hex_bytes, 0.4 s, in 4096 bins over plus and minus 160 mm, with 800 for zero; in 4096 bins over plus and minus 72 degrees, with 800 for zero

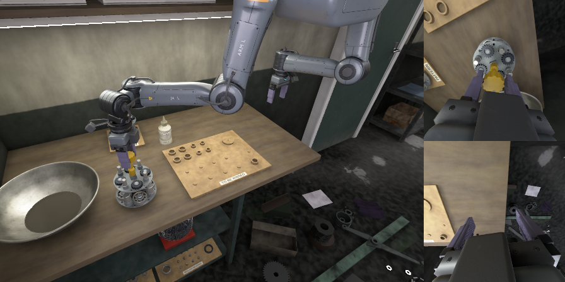R 360 518 1098, 0 100 0, 77 0 64, 94. L -261 520 584, 0 100 0, -4 0 -100, 49. Base. Camera 1519, 2 60 80, 100 -4 0

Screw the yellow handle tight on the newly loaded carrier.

8008008008008008000007FB7FE8008028005FAF02800800800
